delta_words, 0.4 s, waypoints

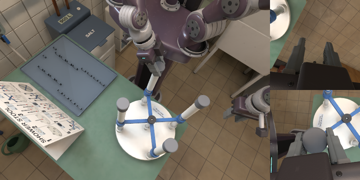R 147 560 353, 50 84 -20, -36 0 -93, 41. L 443 634 198, 0 100 0, 97 0 -25, 36. Base. Camera 968, 9 90 42, 99 -10 0

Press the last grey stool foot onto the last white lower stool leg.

R left 1 up 5 tipaway 0 close 10 L away 1 tipaway 0 B500500500
